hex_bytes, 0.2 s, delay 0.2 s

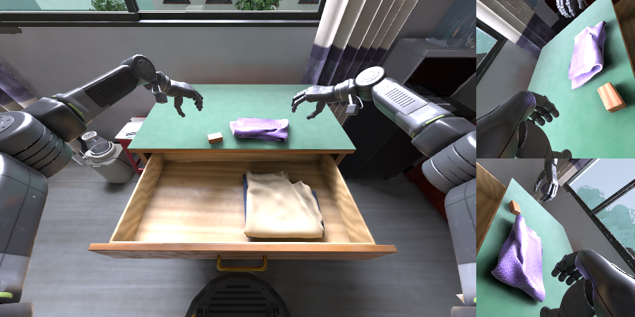R 258 369 555, -18 93 31, -87 -30 39, 50, tips 15 14 124, 22 79 125, 4 80 125, -13 80 121, -27 81 110. L -191 365 565, -2 98 22, -84 10 -54, 54, tips 15 -12 124, 21 -82 125, 4 -82 125, -13 -82 121, -27 -84 109. Base. Head 0 39. Camera 631, 0 76 65, 100 0 0

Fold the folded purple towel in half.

7A36AD7327D17F094C70A8008008007FC80D8008008008008008008008008008008008008008008008006F8800800800800800800800800800800800800800800800800800800800800
